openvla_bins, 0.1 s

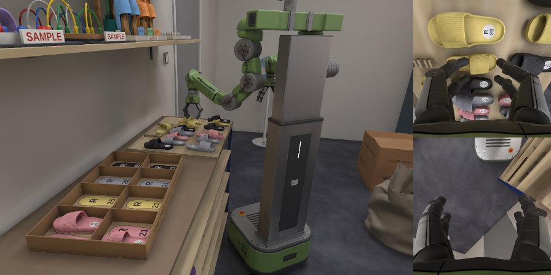R 433 -270 1879, -1 94 35, -92 13 -36, 126, tips 18 -74 147, 18 74 147, -18 74 147, -18 -74 147. L -89 -138 1742, -1 93 35, 98 8 -19, 49, tips 18 33 147, 18 -32 147, -18 -32 146, -18 33 146. Base. Camera 575, 1 -93 -36

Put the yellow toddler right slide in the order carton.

128 128 128 128 128 128 255 128 128 128 128 128 128 128 128 128 128 128 128 127 129 128 128 128 128 107 128 129 128 128 127 128 128 127 128 128 129 128 128 128 128
